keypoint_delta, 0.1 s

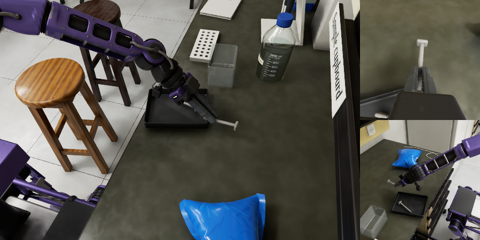R 64 589 476, 66 70 -28, -39 0 -92, 7. Camera 666, -4 78 62, 100 5 0

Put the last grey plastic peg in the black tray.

R455500530496500493501500506
